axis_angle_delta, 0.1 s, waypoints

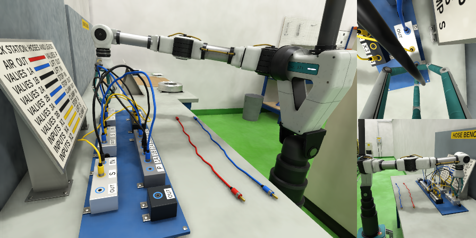R 735 -427 91, 0 0 -100, 72 -69 1, 2, tips 0 -6 198, 7 5 199, -6 4 199. Base. Camera 682 523 354, -29 -89 -35, -96 29 6

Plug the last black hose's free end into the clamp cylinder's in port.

position: -0.2 0.1 -0.4; rotation: 0.87 -0.12 -0.47 0.6; gripper: 7.2; thumb: 0.0 3.8 -2.1; index: -4.8 -2.8 -3.3; middle: 4.8 -2.8 -3.3
base: 0.0 0.0 0.0
